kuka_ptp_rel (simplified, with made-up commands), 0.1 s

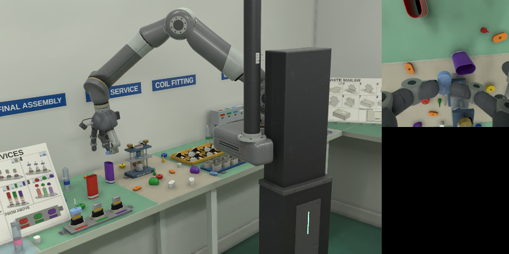R joints -56 43 -8 86 -20 64 29, 476 450 951, 7 -12 -99, 99 10 6, 13, tips 0 -21 158, 30 95 176, 0 16 160, -30 95 176. Torso joints 797. Base. Camera -1041 944 1434, 84 -48 -24, -50 -86 -3

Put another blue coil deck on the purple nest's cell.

PTP_REL {A1 -0.18, A2 0.03, A3 -0.03, A4 -0.05, A5 -0.06, A6 0.06, A7 0.17}
GRIP(0.0)
SET_base({forward -22.8, left -0.5, turn_left 2.91})
